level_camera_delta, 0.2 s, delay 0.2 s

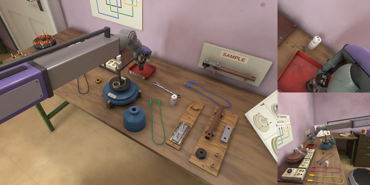R 6 611 859, 0 100 -1, 64 0 76, 18, tips 15 30 122, 24 63 123, 6 64 123, -8 28 64, -17 31 56. Camera 696, -1 70 71, 100 1 0

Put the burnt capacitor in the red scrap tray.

R499521500500500500485t503527488i497486496m499486494r500500499l500500501
